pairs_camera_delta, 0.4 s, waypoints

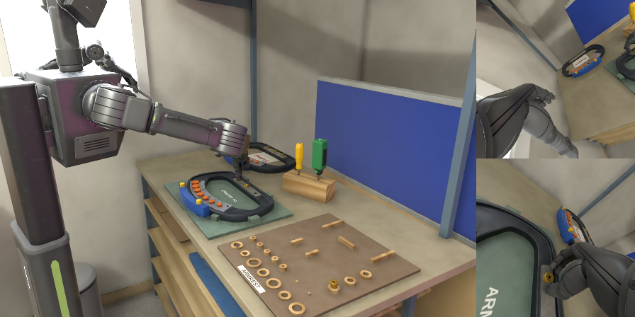R 1 71 1475, 4 93 35, 6 -36 93, 25, tips 13 20 105, 20 58 105, 5 58 105, -8 34 55, -19 34 48. L -472 -279 1549, 3 94 33, -75 24 -62, 81, tips 13 10 103, 18 -89 104, 3 -90 105, -11 -90 102, -24 -88 86. Base. Camera 609, -2 -94 -33

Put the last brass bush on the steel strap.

R: position x=-1 y=-28 z=-10 rotation rx=-0.3 ry=+0.0 rz=+0.1 grip=+1 thumb thumb_x=+0 thumb_y=+0 thumb_z=+0 index index_x=+0 index_y=+0 index_z=+0 middle middle_x=+0 middle_y=+0 middle_z=+0 ring ring_x=+0 ring_y=+0 ring_z=+1 little little_x=+1 little_y=-1 little_z=+1 | L: position x=+0 y=+0 z=-1 rotation rx=-0.1 ry=-0.1 rz=+0.3 | base forward=+0 left=+0 turn_left=+0.0
